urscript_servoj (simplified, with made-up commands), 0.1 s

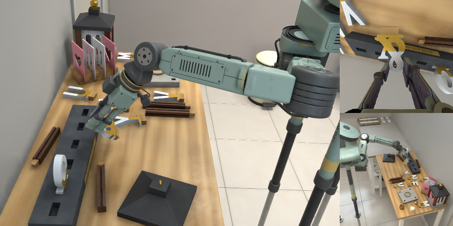R joints -77 107 88 112 -87 -54 -51, 796 136 918, 58 -6 -81, -11 98 -16, 33. Torso joints 610. Base. Camera 673 947 1489, -7 -83 -55, -100 4 7
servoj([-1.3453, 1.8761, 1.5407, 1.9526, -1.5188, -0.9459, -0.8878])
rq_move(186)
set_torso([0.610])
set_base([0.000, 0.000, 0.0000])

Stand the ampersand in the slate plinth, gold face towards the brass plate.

servoj([-1.4093, 1.8510, 1.5450, 2.0284, -1.3279, -0.8178, -0.9565])
rq_move(205)
set_torso([0.609])
